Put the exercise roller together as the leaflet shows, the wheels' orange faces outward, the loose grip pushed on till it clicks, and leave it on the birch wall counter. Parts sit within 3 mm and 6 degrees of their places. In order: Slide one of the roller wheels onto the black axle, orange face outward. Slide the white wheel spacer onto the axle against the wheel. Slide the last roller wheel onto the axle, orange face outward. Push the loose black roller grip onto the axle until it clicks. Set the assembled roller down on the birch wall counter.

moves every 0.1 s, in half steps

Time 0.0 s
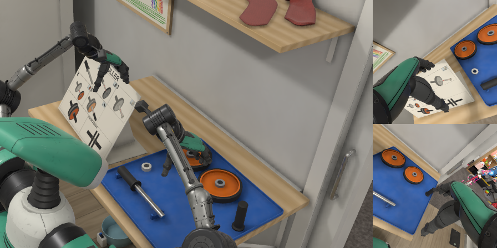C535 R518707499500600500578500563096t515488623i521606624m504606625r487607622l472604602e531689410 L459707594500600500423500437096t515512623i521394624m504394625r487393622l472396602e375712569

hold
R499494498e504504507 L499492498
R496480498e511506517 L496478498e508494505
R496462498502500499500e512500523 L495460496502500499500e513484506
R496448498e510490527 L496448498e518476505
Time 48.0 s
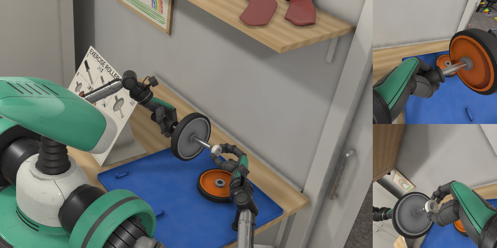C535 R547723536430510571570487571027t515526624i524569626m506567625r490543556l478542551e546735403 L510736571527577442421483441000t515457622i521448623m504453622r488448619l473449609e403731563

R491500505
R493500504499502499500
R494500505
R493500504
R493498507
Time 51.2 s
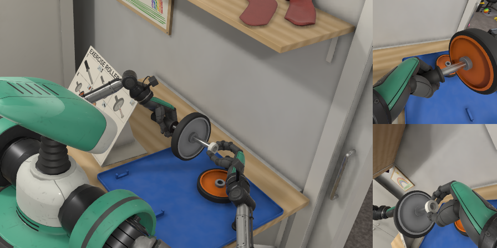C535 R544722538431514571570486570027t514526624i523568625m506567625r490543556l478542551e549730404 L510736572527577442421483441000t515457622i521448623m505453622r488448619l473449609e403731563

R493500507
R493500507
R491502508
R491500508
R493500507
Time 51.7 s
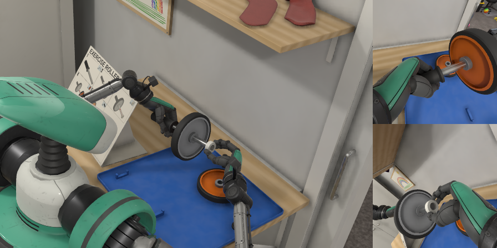C535 R542723540431514571570486570027t514526624i523568625m506567625r490543556l478542551e550729406 L510736572527577442421483441000t515457622i521448623m505453622r488448619l473449609e403731563

hold
Rt505535486m500486495
R499498499
hold
hold
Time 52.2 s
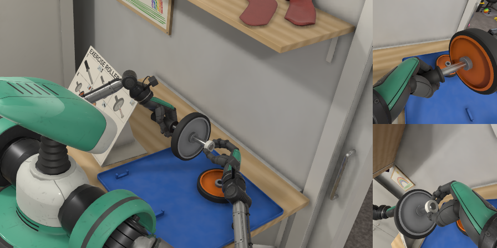C535 R542723541431514571570486570027t514526624i523568625m506567625r490543556l478542551e550729406 L510736572527577442421483441000t515457622i521448623m505453622r488448619l473449609e403731563

R493500507
R484502515t504527491i498483495m500489496
R473504527t501509498i499494499m500496499
R464504535499498499500t500499500i500501500m500501500
R461504537t500499500i500501500m500501500e530430540
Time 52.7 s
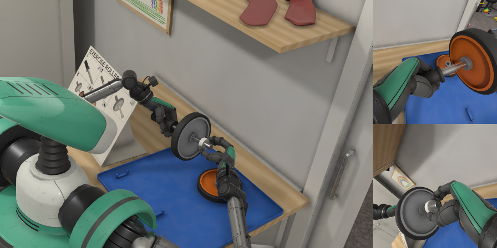C535 R538723544431514571570486570029t515525624i524569626m506568625r490543556l478542551e553725411 L510736572527577442421483441000t515457622i521448623m505453622r488448619l473449609e403731563

R465504533t500501500e530416543
R480504520t500501500e518442529
Rt500497500i500503500m500503500
Rt501490499i500510499m500511499r500499502l500500502
Rt501488499i500514499m500514499r500498506l500499503
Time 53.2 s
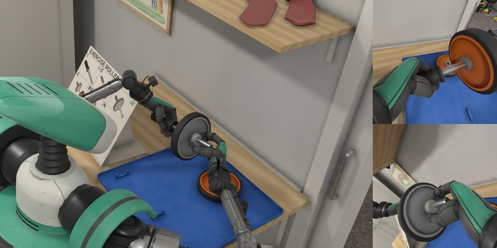C535 R532724550431514571569487571034t514522625i524572626m506571625r490543556l478542551e556714416 L510736572527577442421483441000t515457622i521448623m505453622r488448619l473449609e403731563

Rt501493500i500508500m500508500r500498504l501498506
Ri500501500m500501500r500498507
Ri500497501m500498501l500500503
Rt500501500i500497500r500499505l500500502
Rl500500502 Lt505478490m500503499
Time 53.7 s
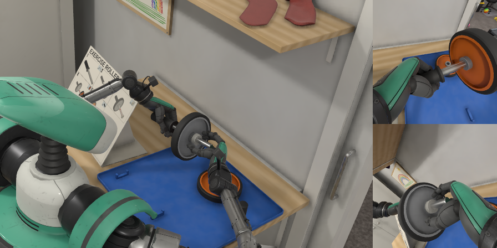C535 R532724550431515571569487571051t515514624i524580626m506580625r490540565l478540557e556714416 L510736572527577442421483441000t515457622i521448623m505453622r488448619l473449609e403731563

hold
hold
R508496491l500499501
R518494478e486544472
R529496469e475570463
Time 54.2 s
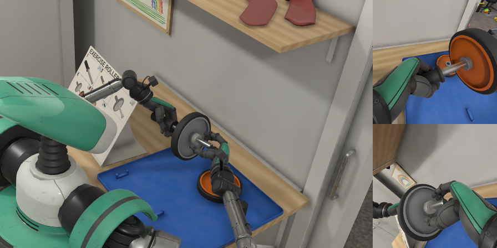C535 R534724549431515570569486571050t515514624i524579625m506580626r490540566l479539560e555717414 L510736572527577442421483441000t515457622i521448623m504453622r488448619l473449609e403731563

R533496465e472566463
R535492464e476548467
R538490461499500499500e481532466 L499496501
R551486446495500494500e483512456 L500492506
R568480435491498487500 L501484513
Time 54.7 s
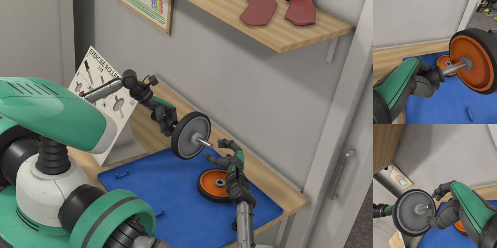C535 R546722537431519570569486571050t515514624i524579625m506580626r490540566l478539560e550728404 L510736573527577442421483441000t515457622i521448623m504453622r488448619l473449609e403731563

R572478434484498479500 L503470521
R567484443477496475500 L505460533
R558492462475496472500 L508444549
R548504482473494470500 L509436559
R537520502473494470500 L509430564
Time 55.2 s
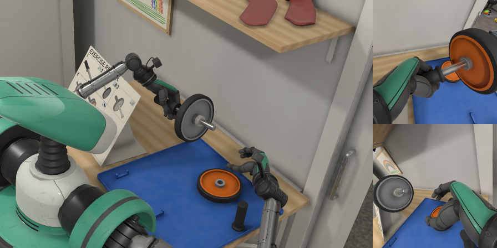C535 R560721526436544562564485576050t515514624i524579625m506580626r490540566l478539560e551720398 L511725582527577442421483441000t515457622i521448623m504453622r488448619l473449609e410724565

R529528515474496467500 L508432560
R518540527474496467500 L507440550
R509546537474496467500 L506452540
R500554548472496469500 L504468529
R495560555472496469500 L502480517
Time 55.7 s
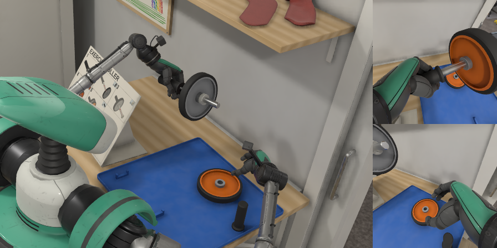C535 R565734534452576544556488582050t515514624i524579625m506580626r490540566l478539560e554720411 L513712594527577442421483441000t515457622i521448623m504453622r488448619l473449609e419712566

R491566562474496467500 L501490507
R486568566474496467500 L500494503
R482570570474496467500
R479570570474496467500
R478570565474496467500e489498590
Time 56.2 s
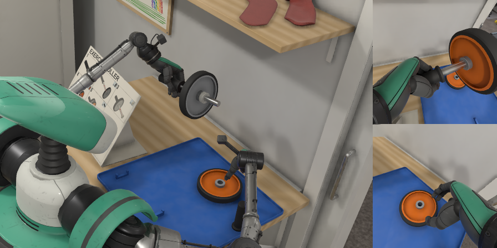C535 R563751549471592525550492586050t515514624i524579625m506580626r490540566l478539560e554723433 L514711595527578443421483441000t515457622i521448623m504453622r488448619l473449609e420711566

R478568562474496467500
R478564557475496469500 L499496499499500499500
R478562551476496470500
R483560541482496473500
R485552532486498481500
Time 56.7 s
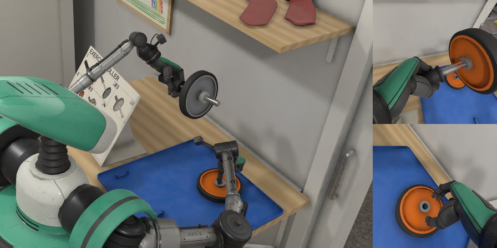C535 R559768562496600504545499589050t515514624i524579625m506580626r490540566l478539560e548723453 L514711595527577443421483441000t515457622i521448623m504453622r488448619l473449609e420711566

R491532516492500488500 L499498499
hold
hold
hold
hold
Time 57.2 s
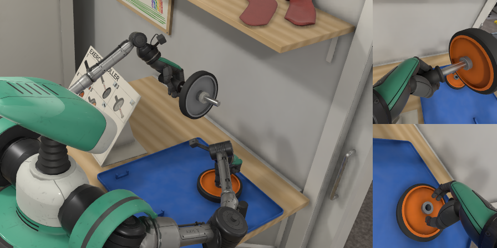C535 R558772564501600500546500589050t515514624i524579625m506580626r490540566l478539560e546723457 L514711595527577443421483441000t515457622i521448623m504453622r488448619l473449609e420712566

R497504500m500499500
R497510500501498501500t500506500i500497500m500497499r500500499l500500499
R497516500t500502500i500498500m500498500r500501500l501500500
R499518501t500506500i500497500m500497500r500501499l500500499
R497516500499500501500t500499500i500500501m500500501r500500501l501500500
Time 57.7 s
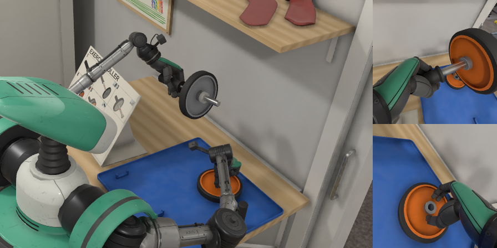C535 R558775564500600500545500589043t515518624i524577625m506577625r490541566l479539559e545725457 L514711595527577442421483441000t515457622i521448623m504453622r488448619l473449609e420712566

R497514500i500501500
R499508499i500501500m500501500l500500501
hold
hold
Rt500503500i500497500m500496500
Rt500508500i500491500m500491500
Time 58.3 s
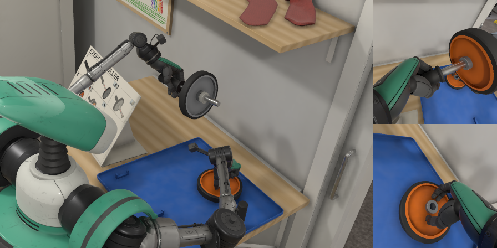C535 R558777564499600500545500589046t515517624i524578625m506577626r490540567l479539560e545726457 L514711595527577442421483441000t515457622i521448623m504453622r488448619l473449609e420712566

Rt500512500i500488500m500488500
Rt500511500i500487500m500487500
Rt500504500m500499499
Rt501513497i499495498m500494497r500500498l500500498
Rt503528491i498490496m499489494r500500497l501500497
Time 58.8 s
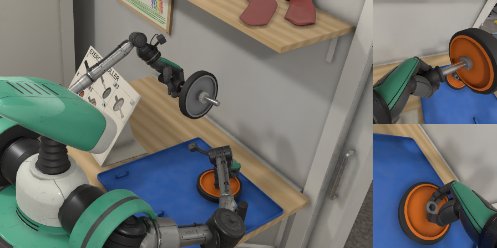C535 R558777564499600500545500589030t515523625i524567626m506568625r490540566l479539560e545725457 L513711595527577442421483441000t515457622i521448623m504453622r488448619l473449609e420712566

R500500500t504537485i497485494m499484493
Ri497483494r500500497l501501497
Rt504536485i497480493m500481492r500500497
Rt503532488i498482494m500482493l500500498
Rt502525492i499485496m500486495r500500497l500500498
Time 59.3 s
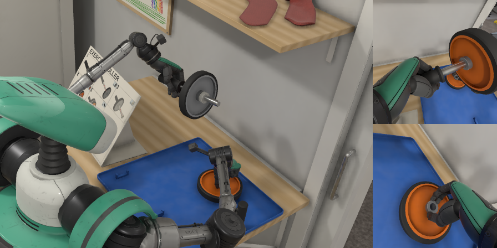C535 R558777564500600500545500589027t516525624i523568625m506568625r491540562l479540556e545726457 L514711595527577442421483441000t515457622i521448623m504453622r488448619l473449609e420712566

Ri498486496l500500498
Rt502526491i498486496r500500497l500501498
R499494499r499501497l500501498
R499486499
R500468497504500502500
